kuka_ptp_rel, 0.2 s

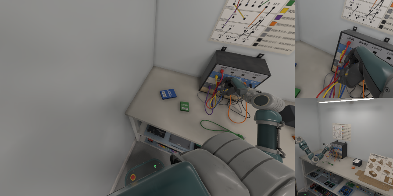R joints -33 30 64 110 69 -53 2, 329 -575 166, 52 11 -84, 73 -58 37, 11, tips 17 28 106, 17 66 107, 6 43 74, -10 40 66, -21 39 59. Torso joints 721. Base. Camera 117 -33 632, 54 -21 -82, -37 -93 0

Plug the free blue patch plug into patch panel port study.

PTP_REL {A1 0.34, A2 0.02, A3 -1.20, A4 -0.93, A5 0.08, A6 0.53, A7 -1.23}
GRIP(11.9)
